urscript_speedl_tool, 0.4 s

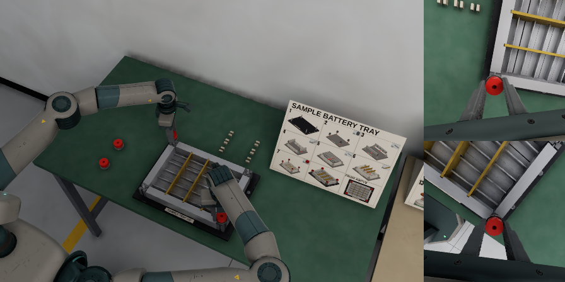R -11 1347 635, 0 100 0, 100 0 3, 37. L -200 1341 987, 0 100 0, -13 0 -99, 35. Base. Camera 1455, -3 81 58, 100 3 0

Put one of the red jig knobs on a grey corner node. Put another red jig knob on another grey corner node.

speedl(in_tool([-0.001, 0.000, 0.002, 0.00, 0.00, 0.00]), a=5) # right
rq_move(201) # right
speedl(in_tool([0.000, 0.000, 0.002, 0.00, 0.00, 0.00]), a=5) # left
rq_move(205) # left
set_base([0.000, 0.000, 0.000])
